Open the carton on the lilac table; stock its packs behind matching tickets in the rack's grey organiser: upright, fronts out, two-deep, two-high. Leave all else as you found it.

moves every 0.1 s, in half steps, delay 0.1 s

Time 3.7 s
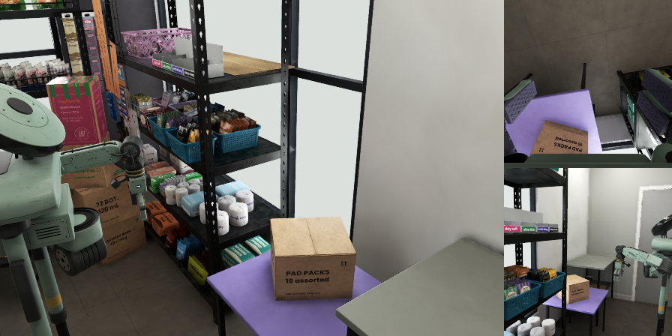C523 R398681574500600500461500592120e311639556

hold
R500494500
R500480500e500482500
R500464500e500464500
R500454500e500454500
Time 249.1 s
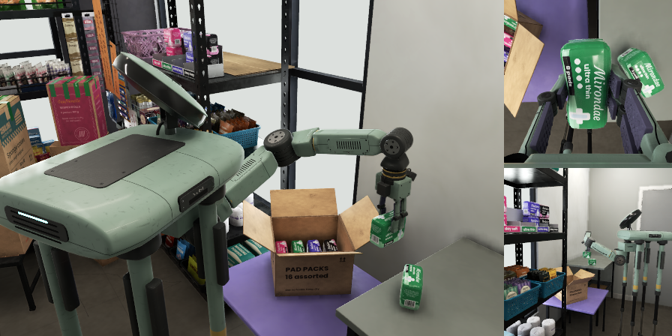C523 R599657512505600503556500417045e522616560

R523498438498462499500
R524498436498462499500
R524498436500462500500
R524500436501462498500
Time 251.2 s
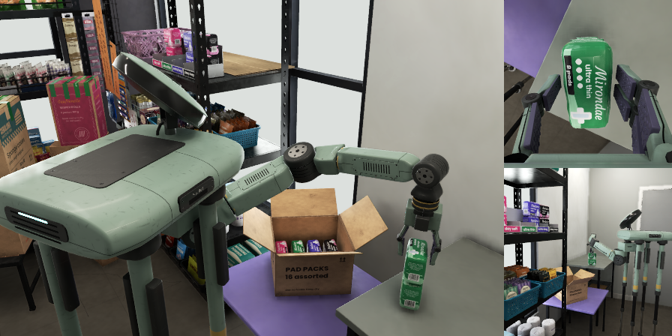C523 R609665485502600504591500460077e536619535

R500500500500500500538
hold
hold
hold
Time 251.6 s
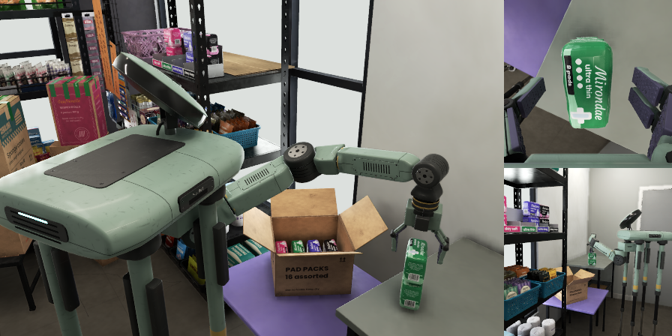C523 R609665485502600504591500460108e536619535

hold
hold
hold
R500484500
R500456500
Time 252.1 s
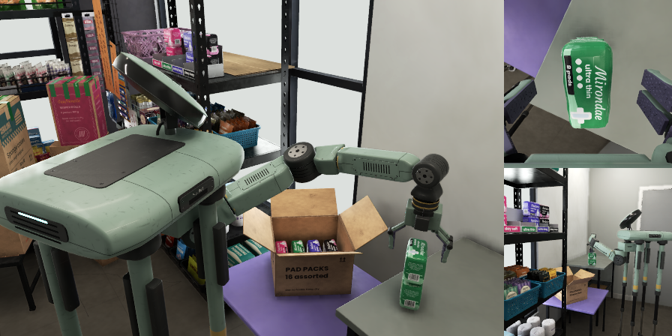C523 R609665485502600504591500460120e536619535

R498442499502506496500
R495448502505518491500
R491466504506526488500
R490488506507530486500e488500537
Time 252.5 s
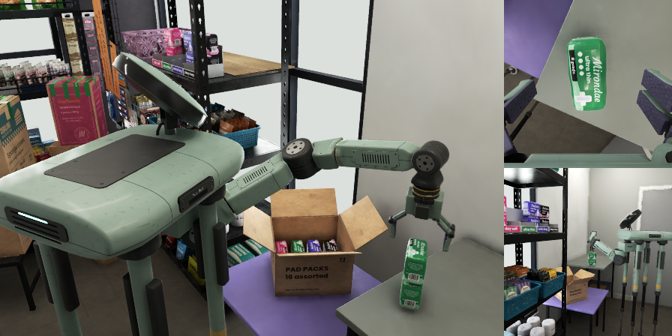C523 R608655485505600506589498454120e534614533

R491500504506532483500e491510545
R491504504506532483500e488512546
R490504506505532485500e490516542
R489504504505532485500e490518542
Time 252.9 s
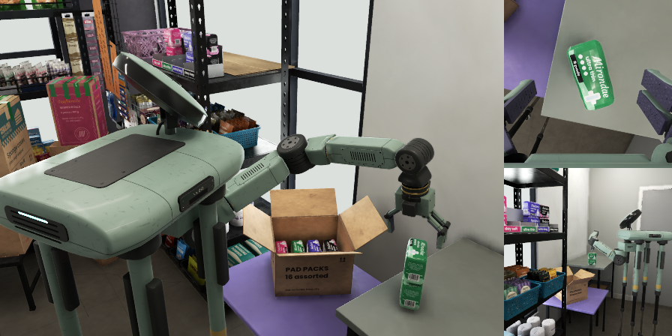C523 R606653486519598508575491435120e531614542

R491504504505532485500e491518540
R489502504506532483500e493526541
R490502506506532483500e491526540
R490504506505532485500e487520538
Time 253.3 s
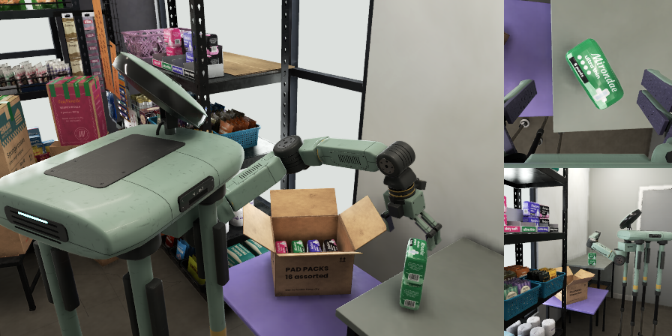C523 R604654487532594506556486418120e529619551

R491504504507532486500
R489502504506532483500
R489502504506532483500
R489502504505532485500
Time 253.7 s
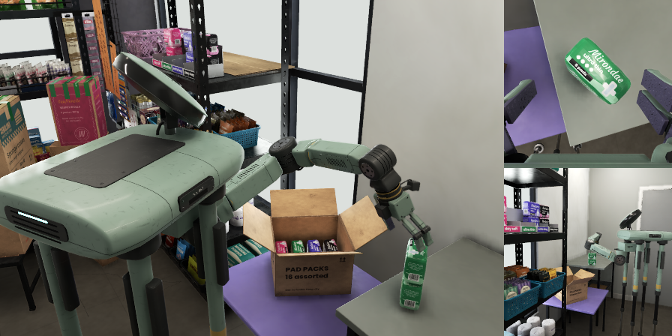C523 R602654488545590501533485407120e525622559

R491504504505532485500
R489504504505532485500
R489502504505530485500
R489502504506532483500
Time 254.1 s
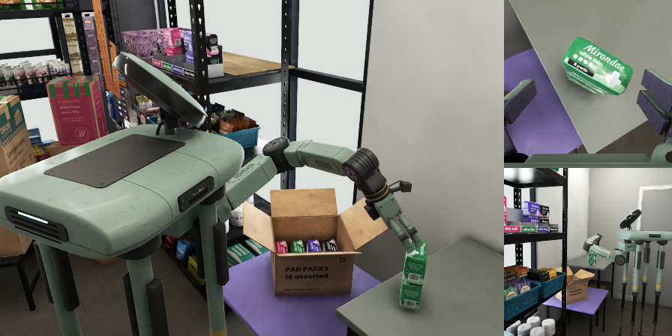C523 R600655488554584493508487401120e521626567

R491502504506532483500
R489504504505532485500
R489504504505532485500
R489506504506532483500
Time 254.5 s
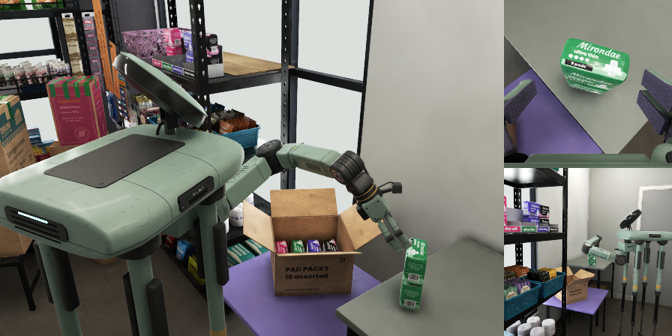C523 R597656489561577483483492402120e515631575

R494522504504528479500
R496552503499522475500
R499578502494514472500e468594540
R501592498490508470500e469614534
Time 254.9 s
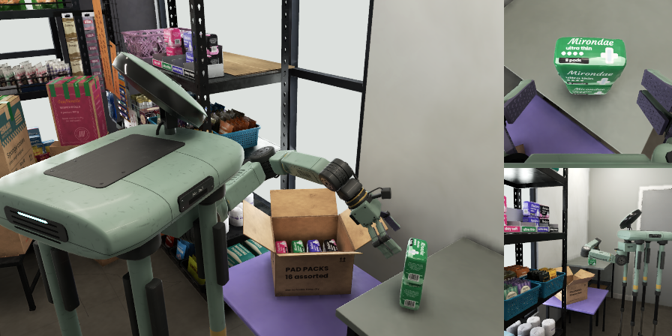C523 R596661490568568472463499407120e509640583

R502588496489502474500
R502568496492500480500
R501544498495500488500
R502516501
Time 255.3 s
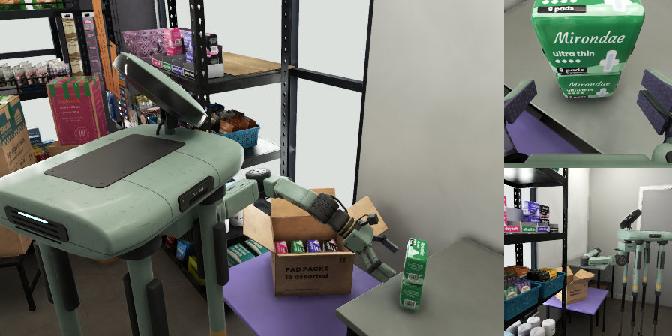C523 R596679489578552466460500408120e504663587

R502504501
R500500500500500500500
hold
hold
R518506491500498500500
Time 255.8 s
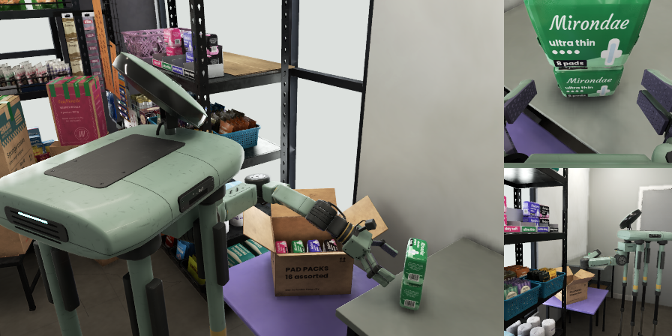C523 R596681489579550465460500409120e503666588

R536510482500496500500
R539512480500496500500
R535508484500496500500e531498480
R533506488
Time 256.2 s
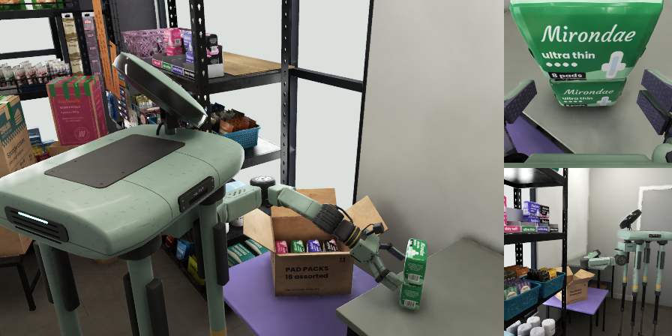C523 R602682486580550467461500408120e508667584

R533506488
R529508488
R526506489
R517502493
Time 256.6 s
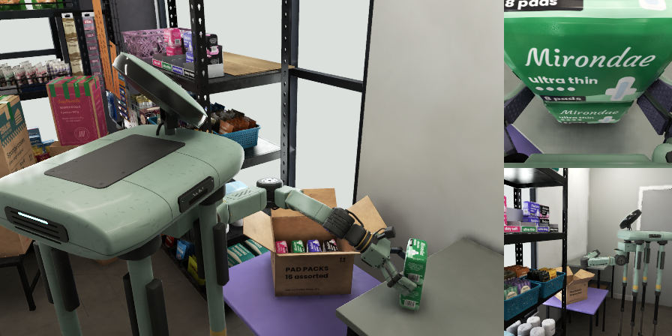C523 R610684483580550467462500407120e514667579

R506500496
hold
hold
R500500500500500500466
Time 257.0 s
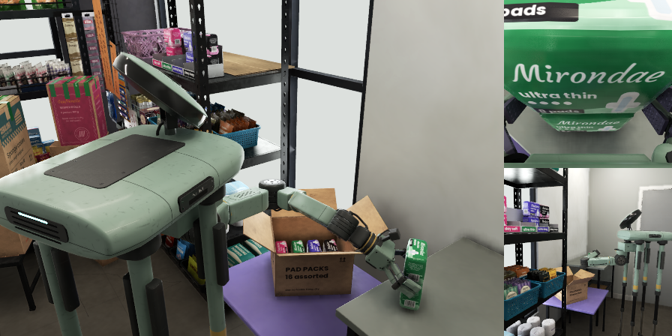C523 R611684483580550467462500407120e515667579

hold
hold
hold
hold
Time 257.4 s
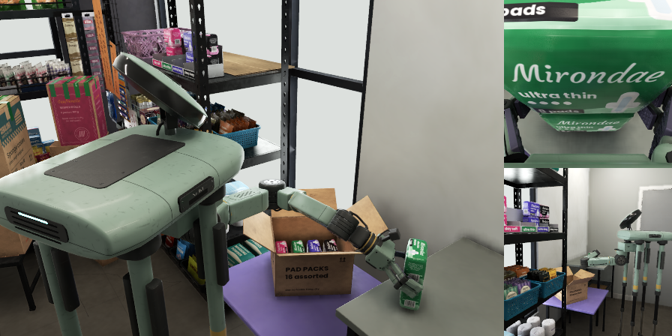C523 R611684483580550467462500407102e515667579

hold
hold
hold
hold
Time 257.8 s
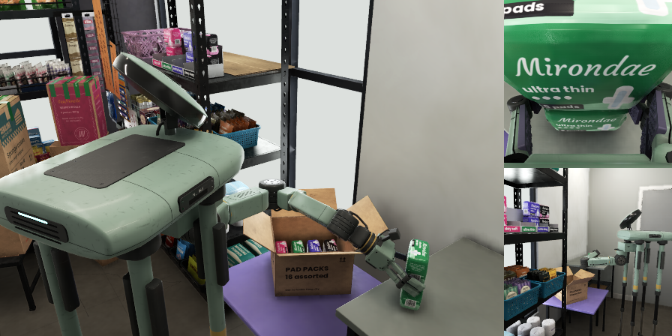C523 R611684483580550467462500407087e515667579

hold
R500478500
R500454500
R500434500e507452499
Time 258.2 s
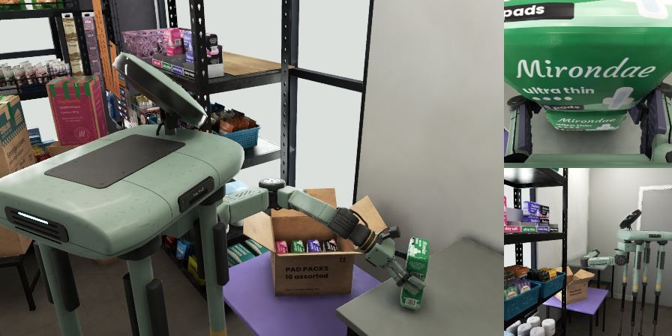C523 R611680483580550467462500407087e515664579

R496422503e501444503
R478412512500502500500
R458414521501506498500
R435428532499510497500
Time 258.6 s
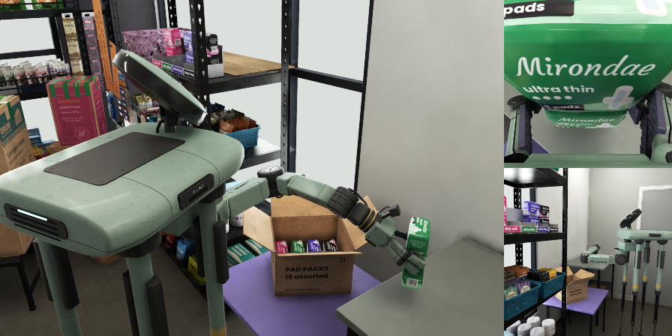C523 R608665484580550467461500408087e515655580

R418442539498510499500
R409450543498512499500
R409452543500512500500
R409452543500512500500
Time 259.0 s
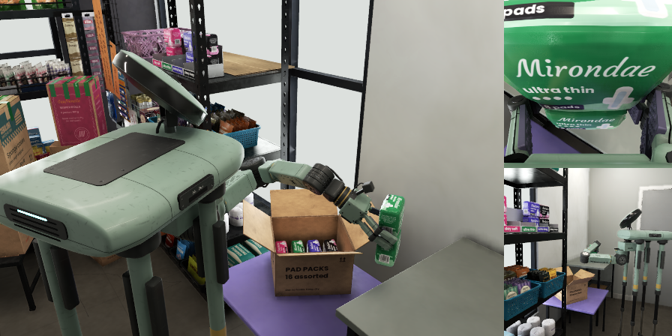C523 R591652493578549460454500411087e501651589

R409450543498512499500
R411452542498512499500
R410452544498512499500
R409450543500512500500
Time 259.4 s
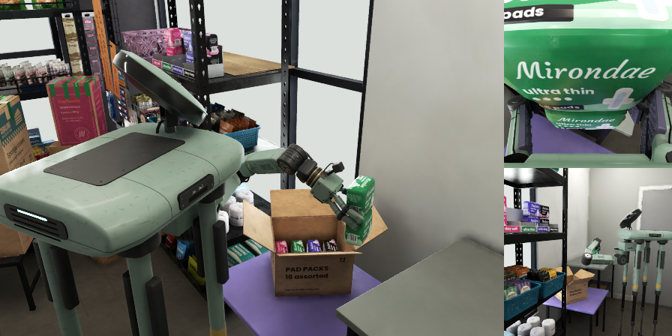C523 R571642502575548454447500415087e482651597

R409450543500512500500
R409450543498514499500e436534508
R411452542498514499500e444536505
R413452543498512499500e452534502
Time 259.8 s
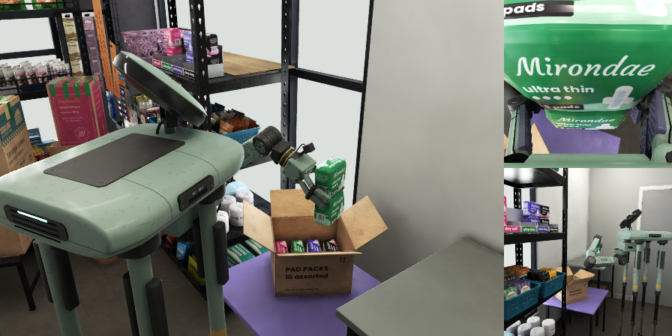C523 R549630512570547446439500421087e462658601

R418454539498510499500
R432464533500510500500
R452474525500508500500
R475484514
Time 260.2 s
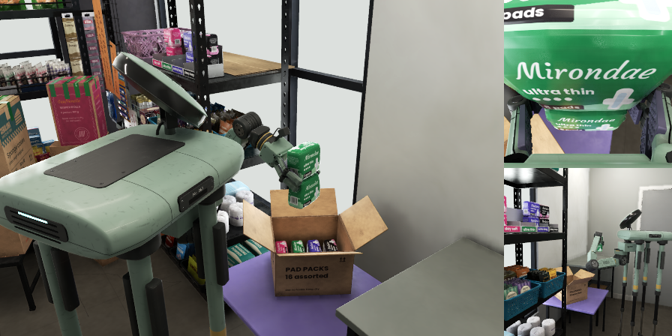C523 R534622519567546442434501425087e455662601

hold
R500500500
hold
hold
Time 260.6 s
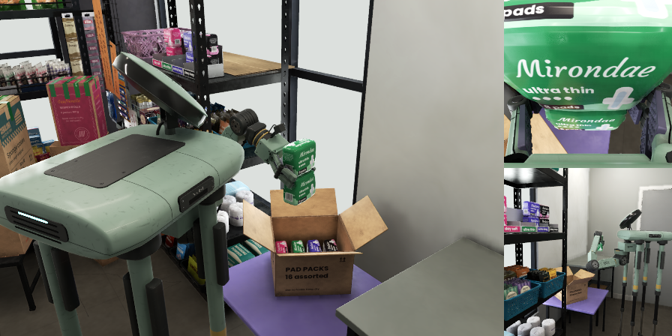C523 R533622520566546441433500425087e454662601

hold
hold
hold
hold
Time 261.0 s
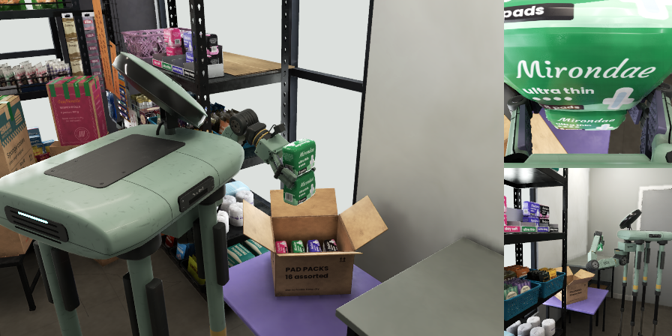C523 R533622520566546441434500425087e454662601

hold
hold
E510490
E534466
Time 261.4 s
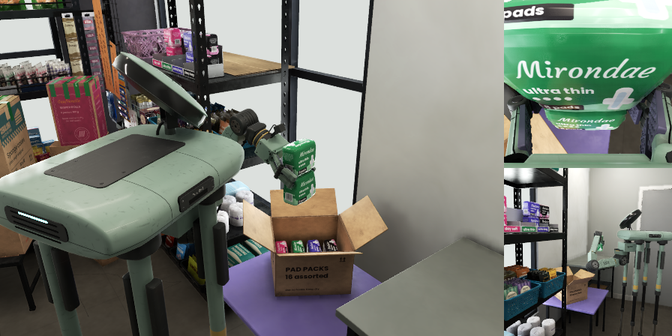C523 R533622520566546441434500425087e454662601

E567432
E598401
E614383
E614383
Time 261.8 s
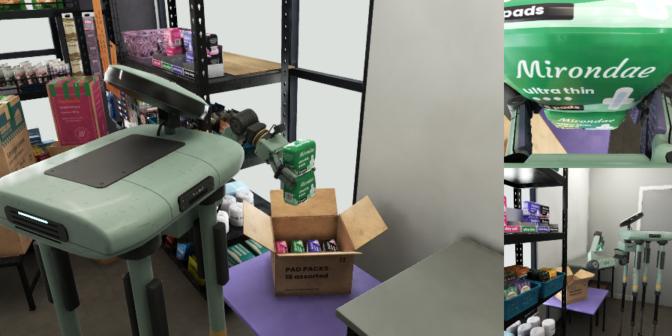C523 R533622520566546441434500425087e454662601

E596402
E564435
hold
hold
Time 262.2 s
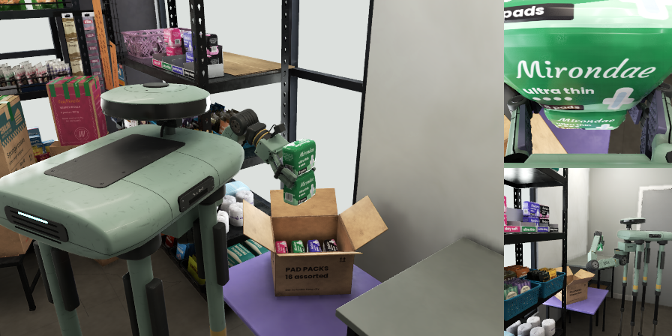C523 R533622520566546441434500425087e454662601

hold
hold
hold
hold
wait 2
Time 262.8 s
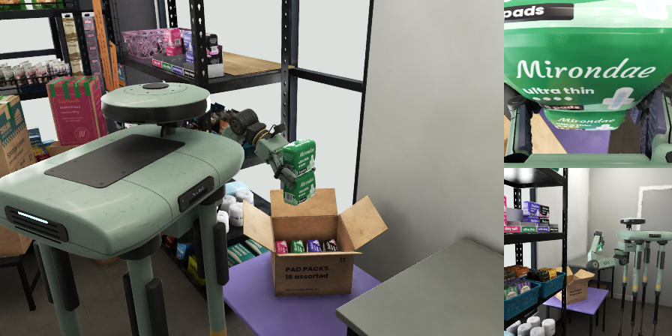C523 R533622520566546441434500425087e454662601

hold
B501501500
B502504500
B503507500
B504510500
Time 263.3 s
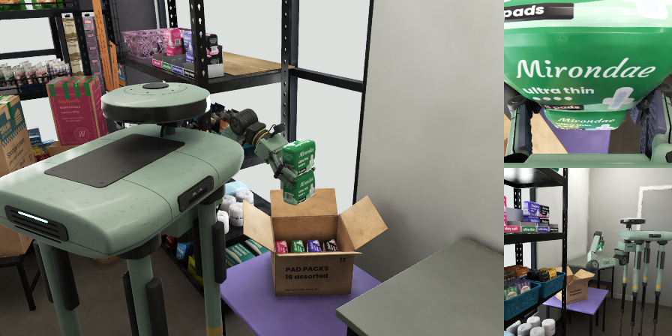C523 R533622521566546441434500425087e454662601

B505513500
B506516500
B508519500
B509522501
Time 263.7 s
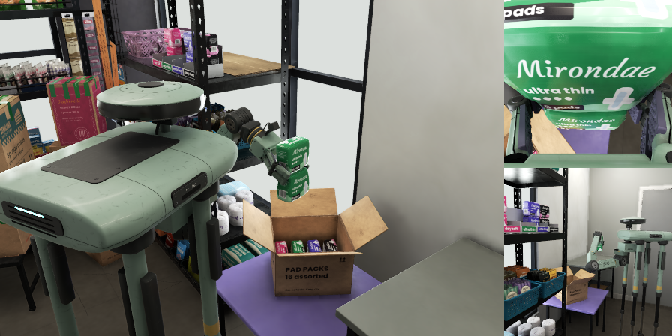C523 R528621526566546441434500425087e449662607

B510525501
B511527500
B512529500
B513531500
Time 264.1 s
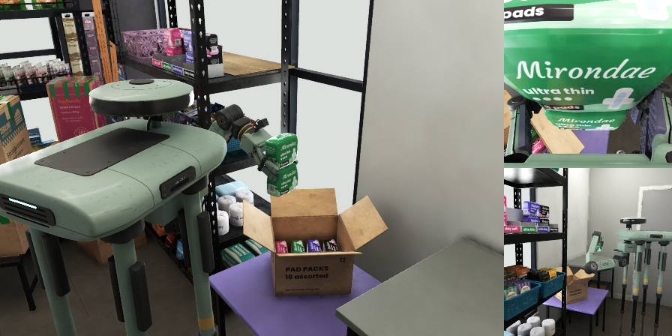C523 R521621535567546441434500425087e443662614

B514533501
B515536501
B515538500
B516539500
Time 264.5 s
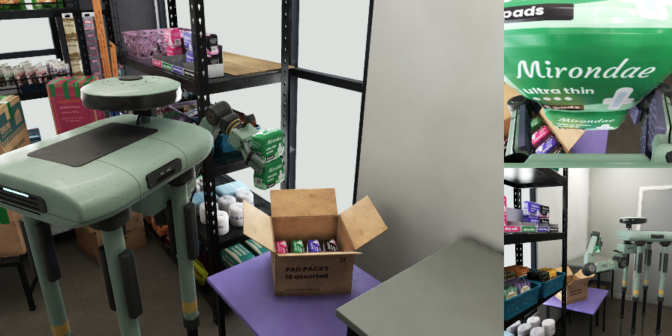C523 R509622549567546441434500425087e430662629

B517541501
B517542501
B518543500
B518544500
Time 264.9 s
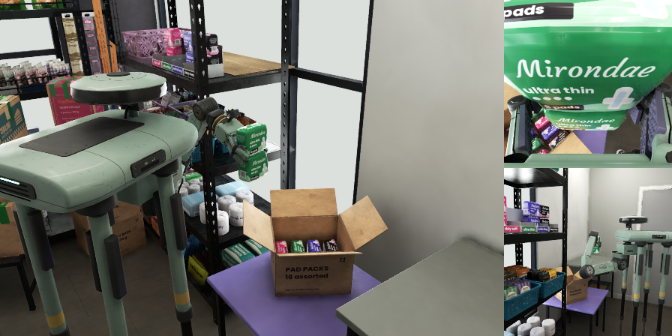C523 R498622562567546441434500425087e420662640

B519546501
B519547501
B519546501
B519546500
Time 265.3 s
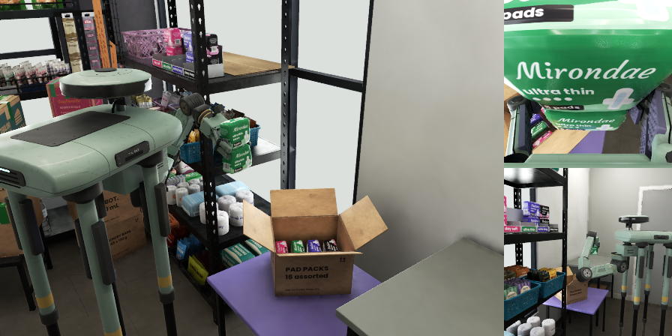C523 R484621578567546442434500425087e407662656

B519547500
B518545501
B519546501
B519545501
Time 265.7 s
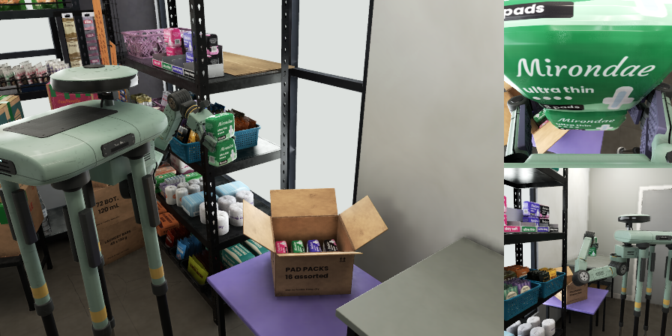C523 R470621594567546442434500425087e392662672

B518544500
B518543500
B517541501
B516540501
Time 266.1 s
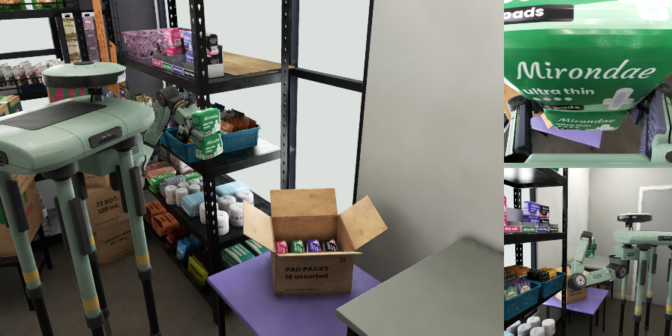C523 R457621610567546442434500425087e379662688

B516539500
B515536500
B514535501
B513533501
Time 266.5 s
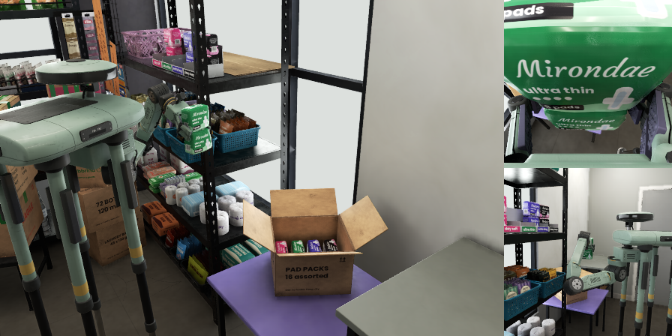C523 R444622625567546442434500425087e364662705

B512530500
B512528500
B511526500
B510523501
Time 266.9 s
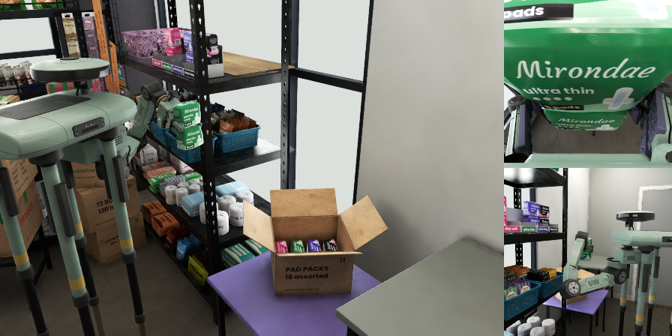C523 R436622634567546442434500425087e357662713

B508520501
B507518500
B506515500
B505512500
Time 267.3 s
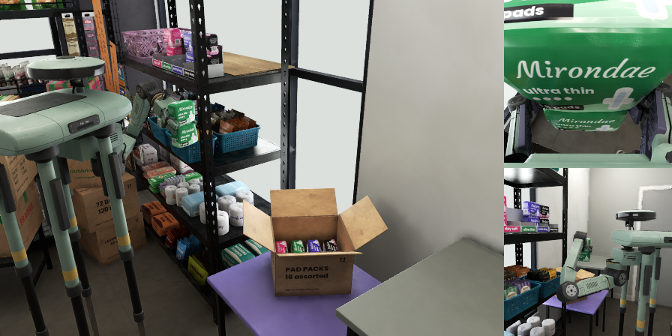C523 R430621641567546442434500424087e351662720

B504509500
B502505500
B501502500
hold
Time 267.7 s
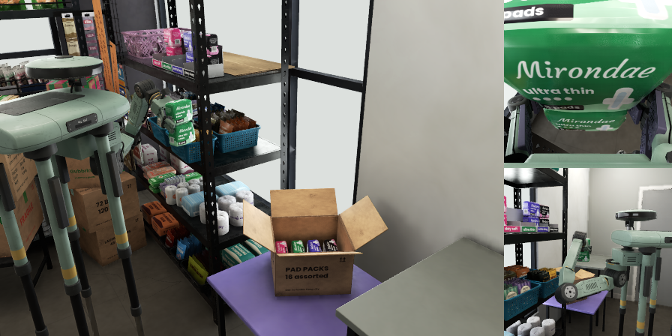C523 R428622644567546442435500424087e348662724

hold
hold
hold
hold
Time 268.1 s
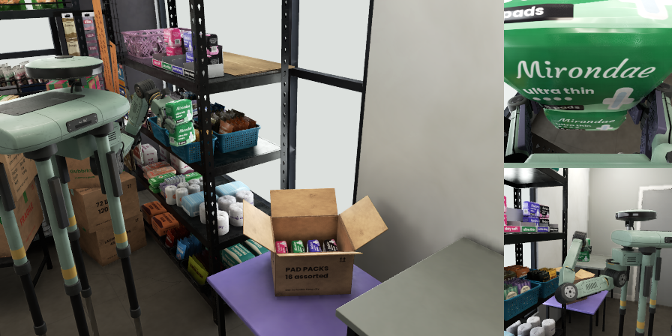C523 R428622644567546442435500424087e348662724

hold
hold
hold
hold
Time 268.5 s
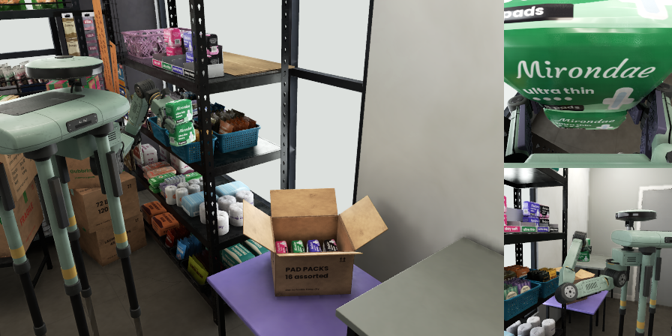C523 R428622644567546442435500424087e348662724

hold
hold
hold
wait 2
R497496503500498500500
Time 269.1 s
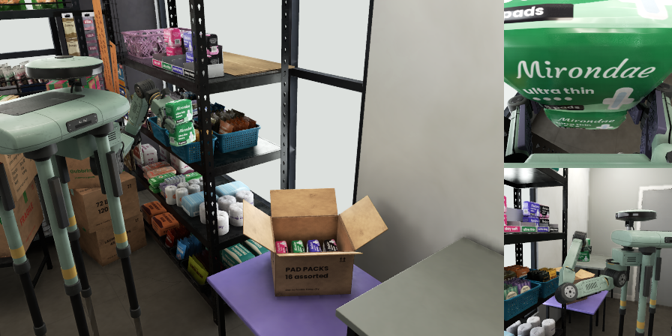C523 R428622644567546442435500424087e348662724

R489484520500492500500
R475468538500484500500
R462452556500476500500
R456444567500470500500
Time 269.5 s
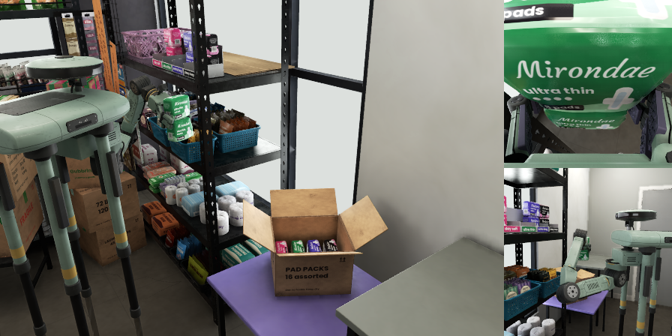C523 R423616652573546450443500418087e340658723

R453440575500468500500
R453442575500468500500
R455442576500468500500
R454440579500468500500
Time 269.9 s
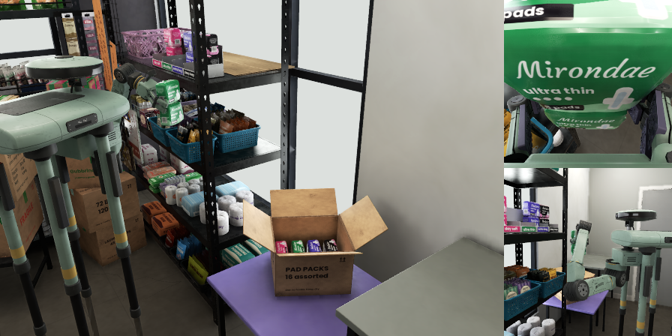C523 R414605666582546466461500408087e328652721

R454440579500468500500e450462479
R456442578500468500500
R457444580500466500500
R456444578500466500500
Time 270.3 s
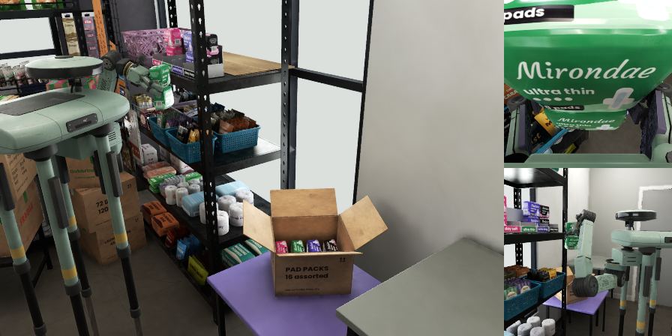C523 R405592683588546486484500401087e317644717

R456442583500466500500
R458444582500468500500
R460446581500468500500
R458446582502468499500
